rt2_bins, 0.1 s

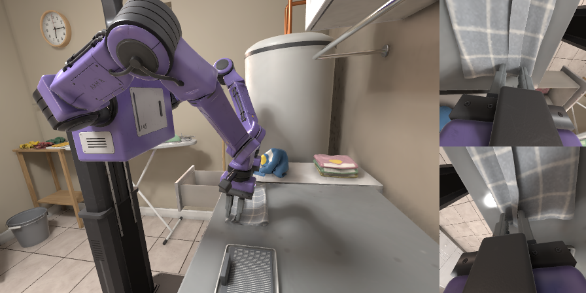R 416 -107 874, -17 1 -99, 98 -11 -17, 22. L 427 103 872, -19 1 -98, -98 2 19, 27. Base. Camera 508 -629 1222, -22 94 -25, 98 21 -6

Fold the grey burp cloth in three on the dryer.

0 128 128 128 127 126 128 232 127 127 127 128 120 128 199 128 128 128
